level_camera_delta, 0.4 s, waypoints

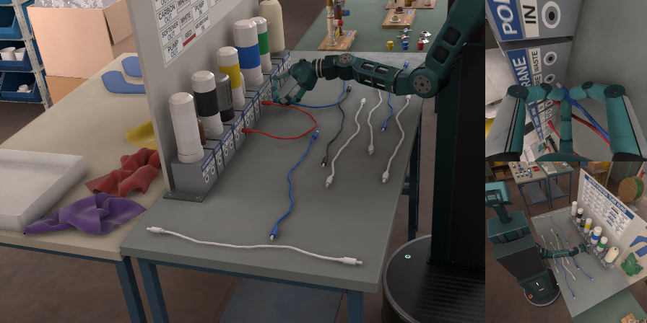R 15 816 1765, -78 62 -6, 55 64 -54, 11, tips 0 -12 137, 13 7 138, -13 7 137. Base. Camera 850, -6 50 86, 99 12 0

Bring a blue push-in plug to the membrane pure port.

R491493509501498499489t500501499i479487479m521488480 B500500500
